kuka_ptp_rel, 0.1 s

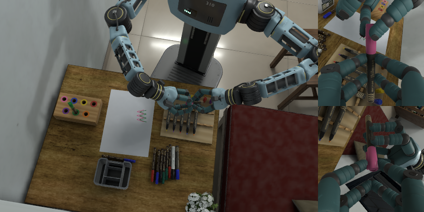R joints 85 10 -78 60 131 -67 -98, 516 130 215, -24 81 -53, -65 28 71, 10, tips 19 -11 129, 19 15 131, -19 5 127, -19 -4 128. L joints 94 78 -98 120 -56 40 -111, 465 148 165, 28 -76 -58, -78 -54 33, 6, tips 19 11 129, 19 -12 130, -19 -11 130, -19 11 130. Torso joints 577. Base. Camera 957 171 1235, -36 -13 -93, -44 90 4

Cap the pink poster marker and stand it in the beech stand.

R: GRIP(0.0)
L: GRIP(0.0)
